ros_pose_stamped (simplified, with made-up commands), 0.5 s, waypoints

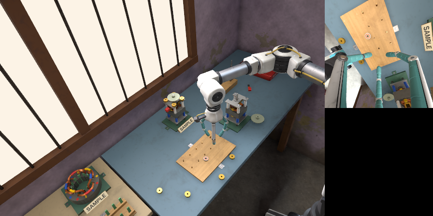R 525 14 94, 0 -2 -100, 59 -81 1, 50, tips 0 -32 199, 27 16 199, -27 16 200. Base. Camera 81 603 1004, 59 -43 -68, -69 -71 -15
pose: {position: {x: 0.5249, y: 0.0139, z: 0.0938}, orientation: {x: 0.951, y: 0.309, z: -0.005, w: 0.009}}
gripper: {position: 0.0503}
thumb: {thumb_x: 0.0000, thumb_y: -0.0316, thumb_z: 0.1994}
index: {index_x: 0.0274, index_y: 0.0162, index_z: 0.1993}
middle: {middle_x: -0.0272, middle_y: 0.0157, middle_z: 0.1995}
base: {forward: 0.0000, left: 0.0000, turn_left: 0.000}

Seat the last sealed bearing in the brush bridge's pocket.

pose: {position: {x: 0.5135, y: 0.0928, z: 0.0446}, orientation: {x: 0.905, y: 0.425, z: 0.002, w: 0.002}}
gripper: {position: 0.0496}
thumb: {thumb_x: 0.0000, thumb_y: -0.0314, thumb_z: 0.1991}
index: {index_x: 0.0271, index_y: 0.0159, index_z: 0.1993}
middle: {middle_x: -0.0270, middle_y: 0.0155, middle_z: 0.1995}
